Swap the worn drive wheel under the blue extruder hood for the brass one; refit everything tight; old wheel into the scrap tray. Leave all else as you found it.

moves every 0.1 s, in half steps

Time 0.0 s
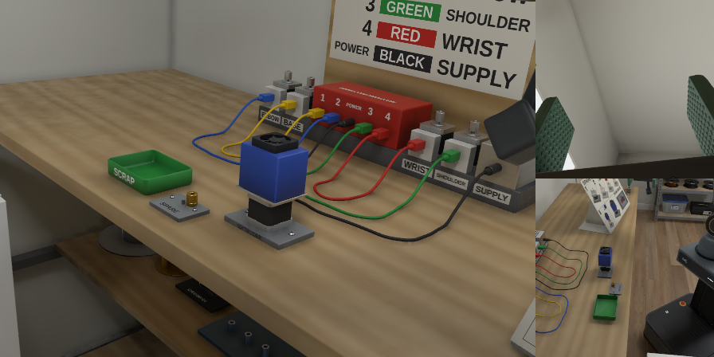C521 R520500349446519582416497446094e470458295

hold
R498502502
R493512509496496496500
R484526520487492491500
R473544531480486484500
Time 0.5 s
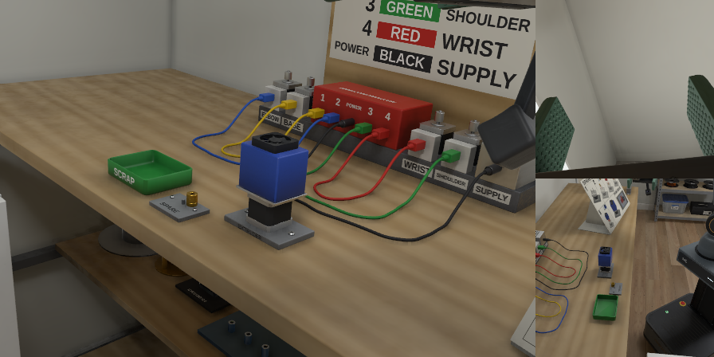C521 R518502351444524580418497443094e470458295

R462560536473480477500
R456572539469474469500
R450582540466466461500
R449588536467460453500
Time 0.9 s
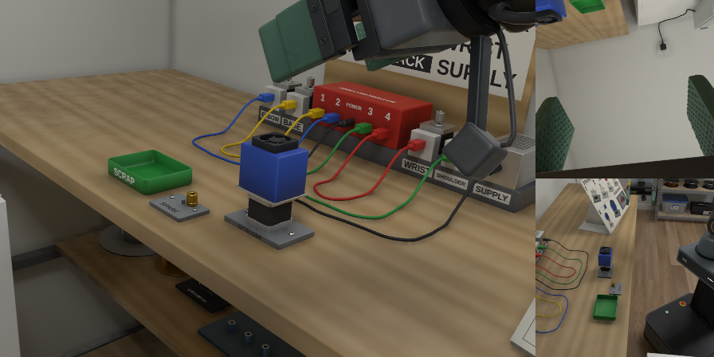C521 R509518360439553559431500428094e468458299

R453590531470452443500
R459582529473446437500
R467572530479438432500
R476558535487434431500
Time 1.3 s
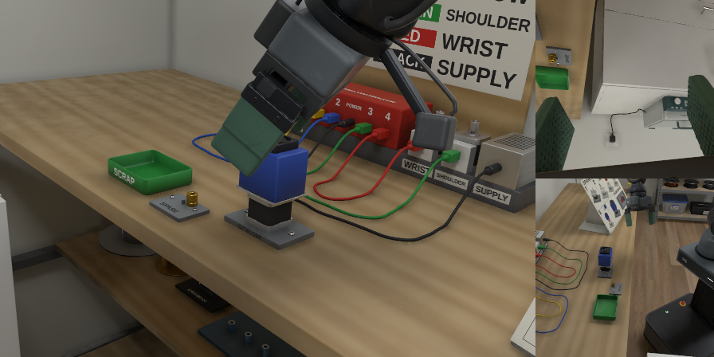C521 R500537366456587521469507405094e464458305

R480544542495430432500
R481530550499430438500
R480518558504430441500
R476506561509434449500
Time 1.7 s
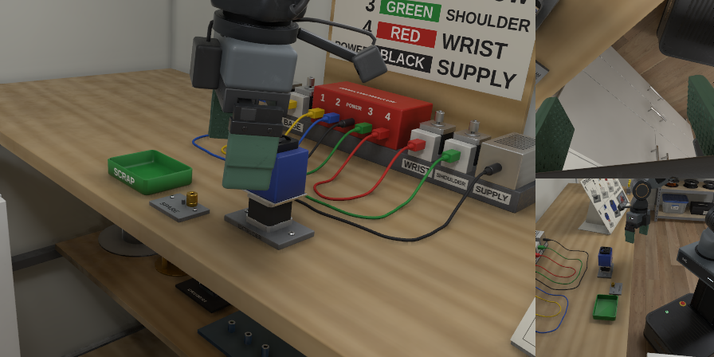C521 R496544378496600507527508404094e459458308

R472498559511440457500
R472494553510450465500
R472494543509460475500
R479494530506474483500
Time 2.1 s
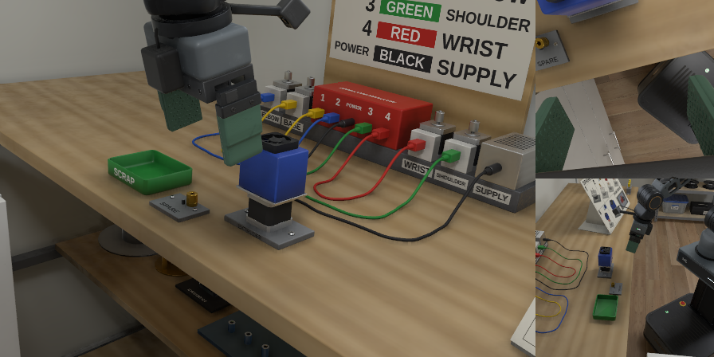C521 R490543389519597518564501423094e455458309

R488496515503486492500
hold
hold
R509504509502500500486
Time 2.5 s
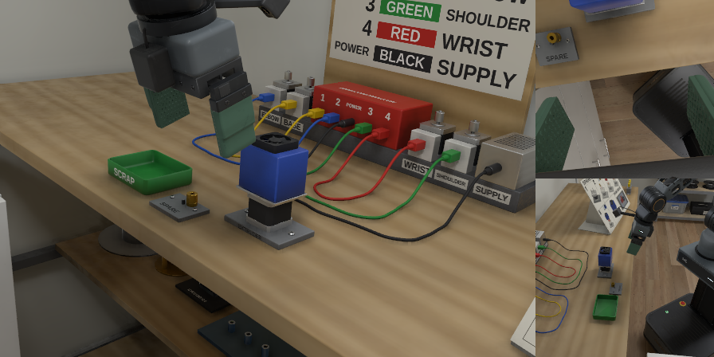C521 R488543391521596520569500428094e454458309

R520510520502500498500
R536520532504500498500
R547526545506500495500
R552532551506498495500
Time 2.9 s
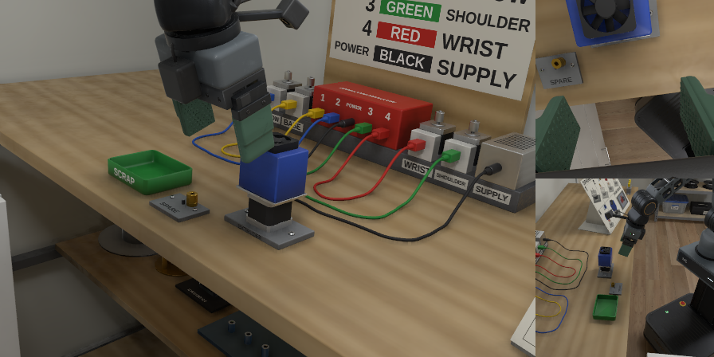C521 R495547399523595523569500428080e458460317

R549534549506498495500
R545536541
R536536536
R527534527
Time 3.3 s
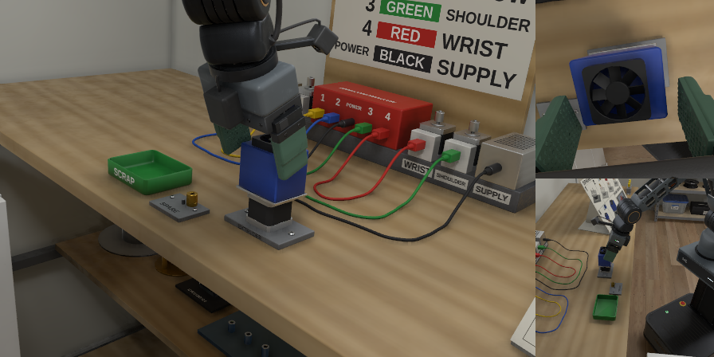C521 R505555408525594525570501429080e464466328

R520528520
R513518513
R507510505
R502504502
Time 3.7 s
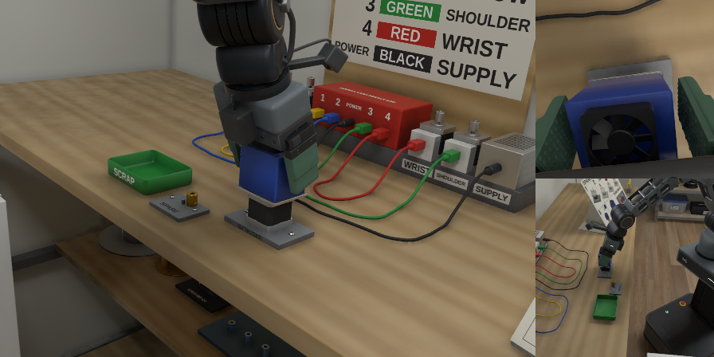C521 R508559411525594525570501429080e466469332

hold
hold
R500500500500500500471
hold
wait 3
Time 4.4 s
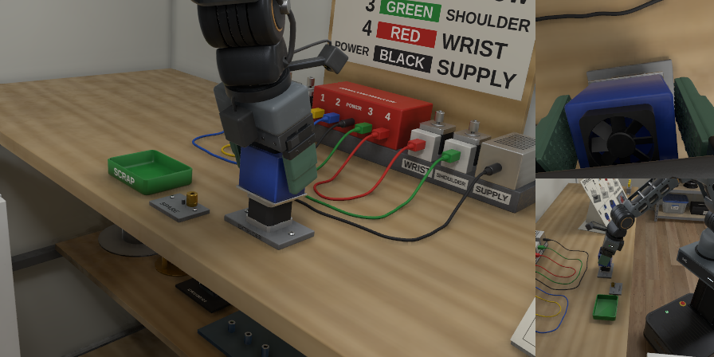C521 R508560411525593525570501429070e466469332

hold
hold
hold
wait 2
R500496500
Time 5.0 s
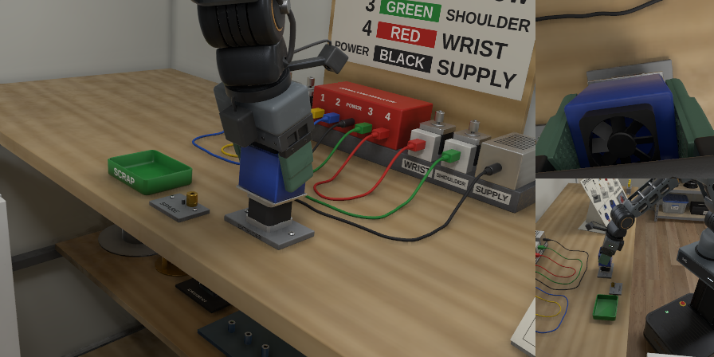C521 R508560411525594525570501429063e466469332

R500490500
R500482500
R500470500
R500458500
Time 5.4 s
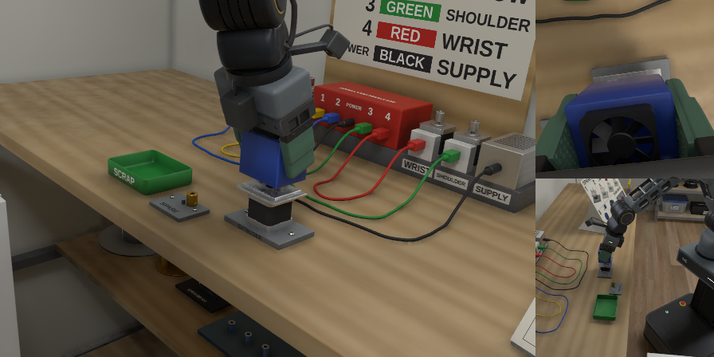C521 R508554411525593525570501429063e466468330

R500448498
R506442497
R515440494
R535454488
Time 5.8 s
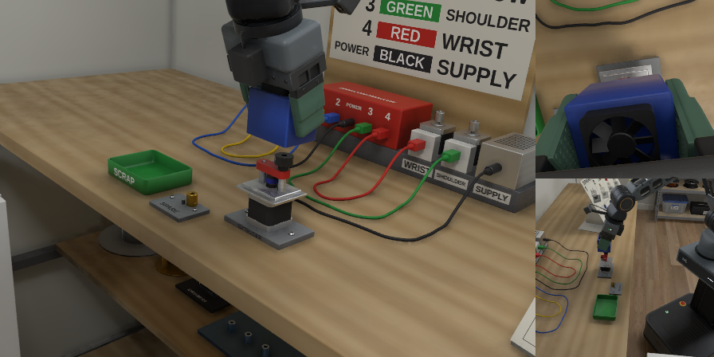C521 R510542410525593525570501429063e464465326

R552470482
R568498477
R573522472
R568544475
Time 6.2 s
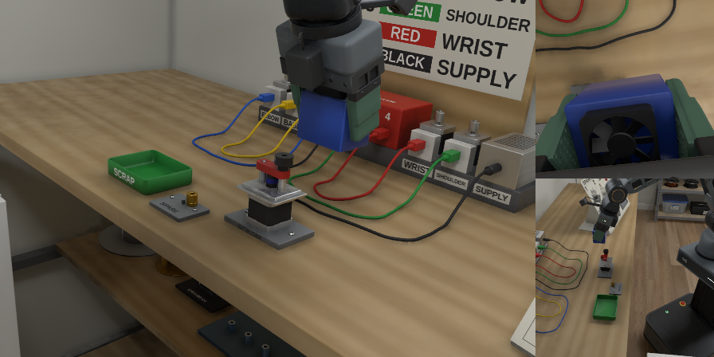C521 R525543405524594525570501429063e469466325

R556558480
R545572485
R533580488
R519582492
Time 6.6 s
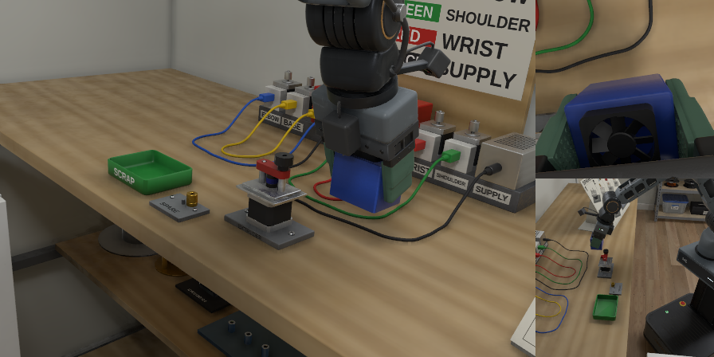C521 R534560402524594525570501429063e477471329

R512578495500502498500
R506562497
R502546498
R502524500
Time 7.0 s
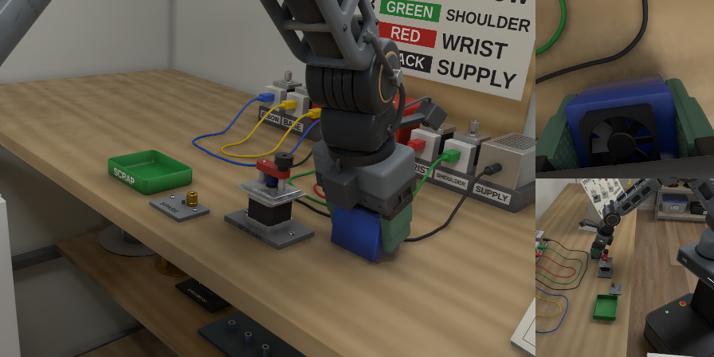C521 R535572401525594525570500428063e480476334

R500510500502500500514
hold
hold
hold
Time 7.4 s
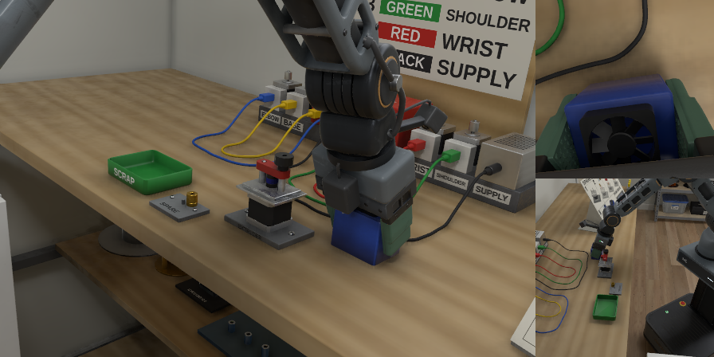C521 R535573401525593526570501428067e481476334

hold
hold
hold
hold
R500490500
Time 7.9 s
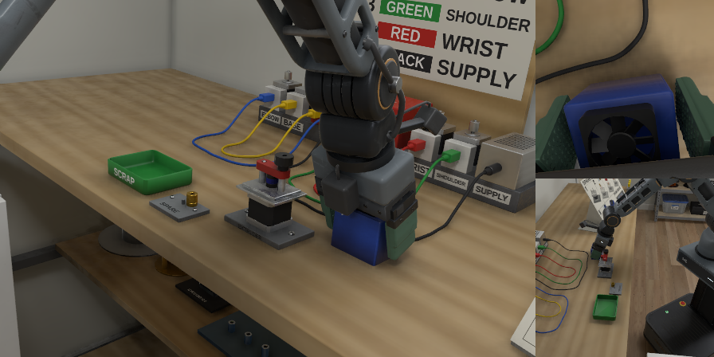C521 R535573401525593526570501428077e481476334

R500478500
R500460500500506502500
R500444500503516506500
R498444500503530512500
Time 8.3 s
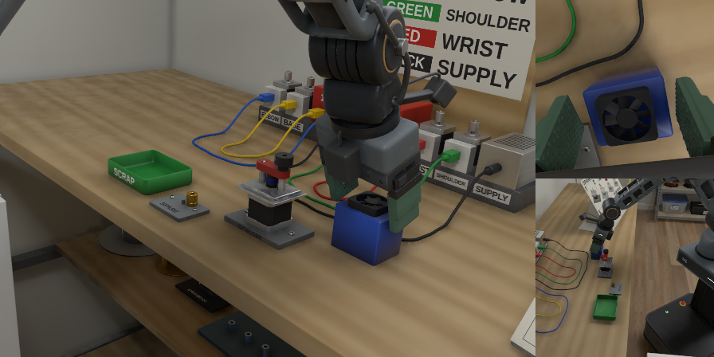C521 R535563401525594525563504422077e479474331

R498448500506544517460
R496454502508554521460
R494460501508560521460
R490464501506562521500
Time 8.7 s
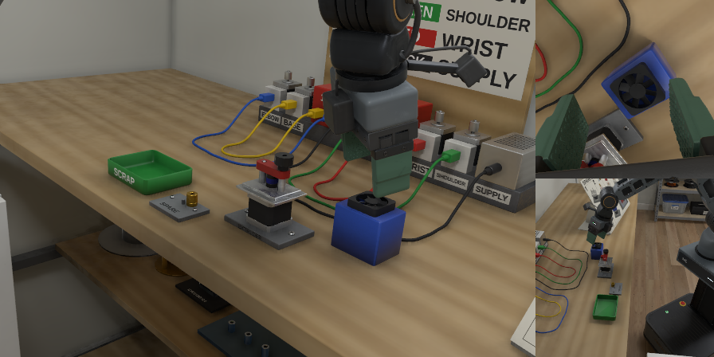C521 R534553401520596520523515404063e477472329

R485464506504562520466
R481468508504560520500
R477470509504562520500
R473476509504562518500
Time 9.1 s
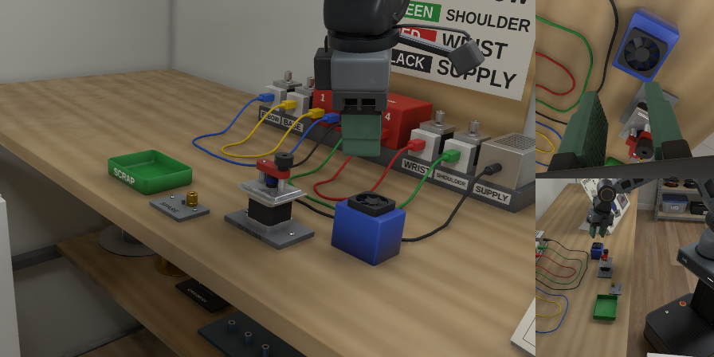C521 R529546403515598515474518405034e476471330

R469480513504562516500
R465486514502564516500
R465490514500564516500
R463494514500564516500
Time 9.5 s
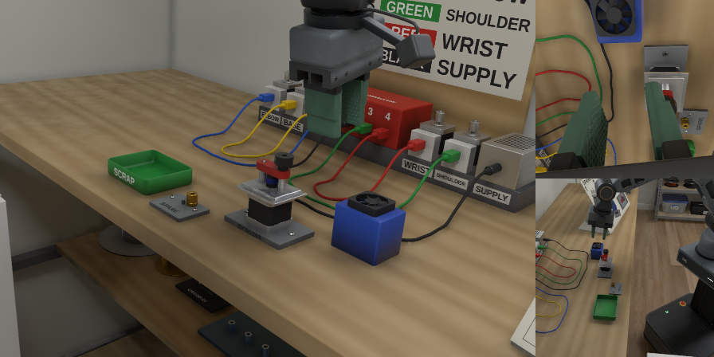C521 R522543406510599510431514429034e474471331

R463498516500564514500
R463500516499564512500
R463500514497564512500
R463502514497564512500
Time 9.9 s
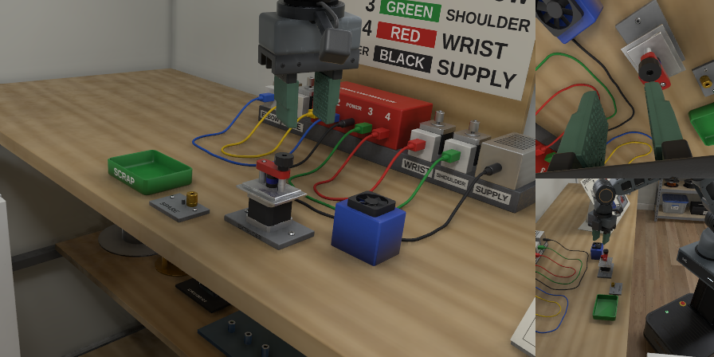C521 R514543409505600505404506471034e472473334

R465506514495562511500
R469516511495560509500
R477524509497552506500
R485524506497536506500
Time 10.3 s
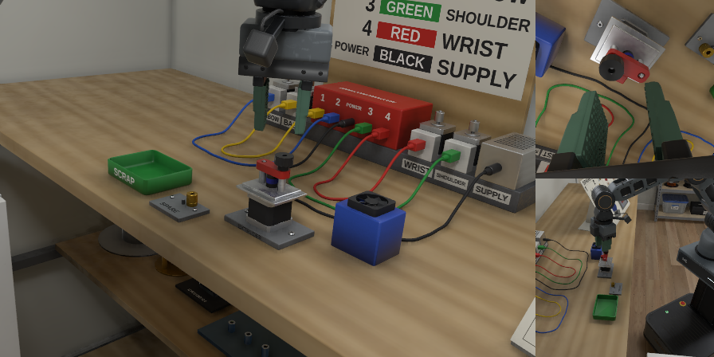C521 R508546412501600501401501513034e471475337

R492520503498520504500
R498512500
R500504500500502500500
hold
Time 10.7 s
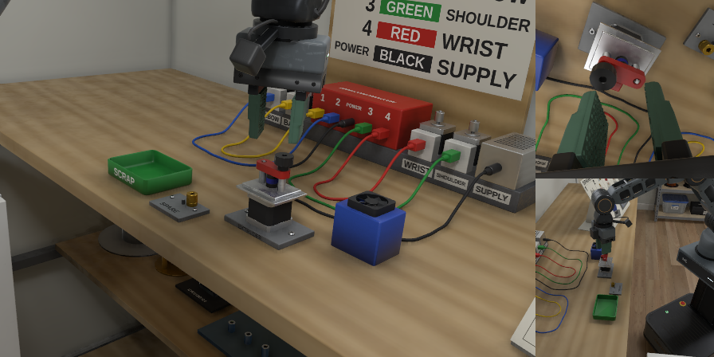C521 R507549412500600500402499519034e471476339

hold
R505500491
R508502483
R512508479
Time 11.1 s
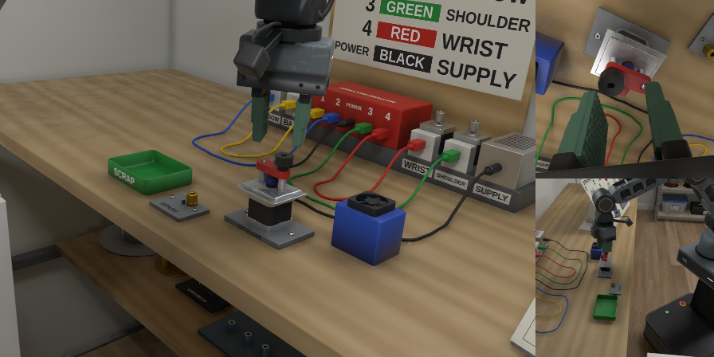C521 R508549409500600500402499519034e472475337

R514514480
R511520487
R503524494
R500520498
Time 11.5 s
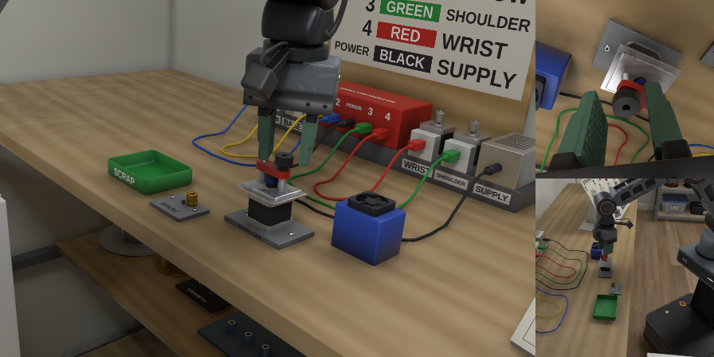C521 R510554407499600500402499519034e473475337

R500514500
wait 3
R500500500500500500466
hold
hold
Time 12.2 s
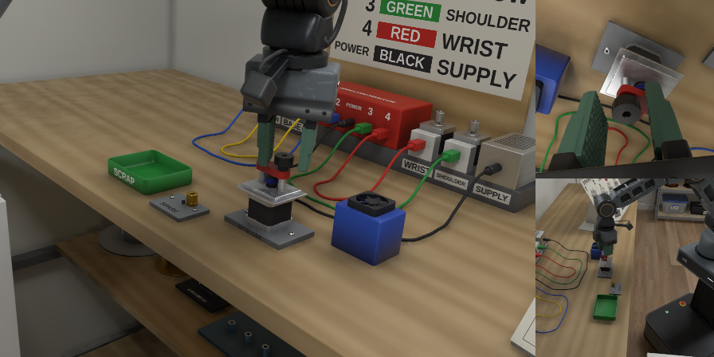C521 R510555407499600500402499519034e473475337

hold
hold
hold
hold
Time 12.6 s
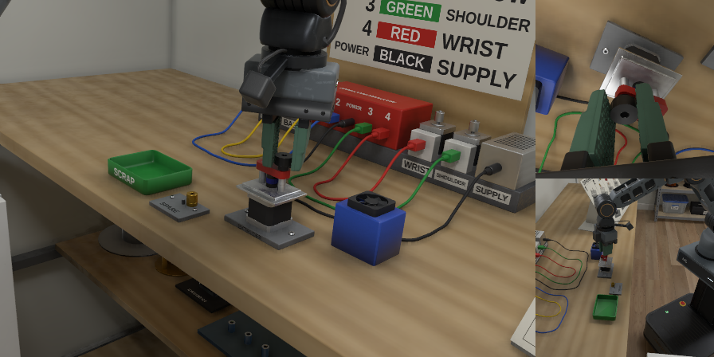C521 R510555407499600500402499518021e473475337

hold
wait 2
R502500500500454498500
R502500500500408498500
R502500500502390498500
